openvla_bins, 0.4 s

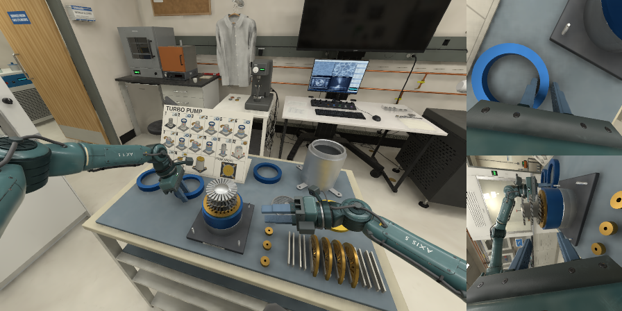R 95 162 489, -95 9 29, 27 67 69, 50. L -186 155 690, 34 78 53, -2 57 -82, 28. Base. Head 11 34. Camera 548, 0 -82 -57

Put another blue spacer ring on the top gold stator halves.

81 142 90 159 153 85 117 128 129 128 128 128 128 1 128 128 128 128 128
